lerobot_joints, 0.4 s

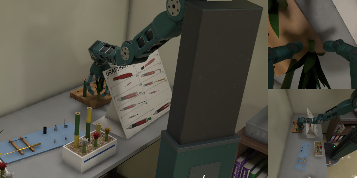R joints -12 38 41 -35 -56 -118, 613 62 75, 0 0 -100, -81 59 0, 42, tips 0 -28 153, 26 15 152, -26 15 153. Torso joints 783. Base. Camera -1099 755 988, 80 -41 -43, -41 -91 10
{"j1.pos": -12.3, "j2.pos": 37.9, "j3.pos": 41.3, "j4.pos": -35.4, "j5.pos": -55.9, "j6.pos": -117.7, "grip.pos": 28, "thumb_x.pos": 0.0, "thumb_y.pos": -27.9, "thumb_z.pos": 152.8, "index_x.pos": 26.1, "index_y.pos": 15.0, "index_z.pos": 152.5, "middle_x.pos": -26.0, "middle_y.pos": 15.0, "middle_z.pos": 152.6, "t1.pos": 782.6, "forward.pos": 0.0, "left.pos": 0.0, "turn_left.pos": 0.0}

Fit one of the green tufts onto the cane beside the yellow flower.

{"j1.pos": -12.3, "j2.pos": 39.2, "j3.pos": 36.5, "j4.pos": -37.2, "j5.pos": -52.7, "j6.pos": -114.8, "grip.pos": 14, "thumb_x.pos": 0.0, "thumb_y.pos": -17.7, "thumb_z.pos": 152.3, "index_x.pos": 18.0, "index_y.pos": 9.7, "index_z.pos": 152.5, "middle_x.pos": -17.3, "middle_y.pos": 9.7, "middle_z.pos": 152.2, "t1.pos": 782.6, "forward.pos": 0.2, "left.pos": 0.0, "turn_left.pos": 0.0}
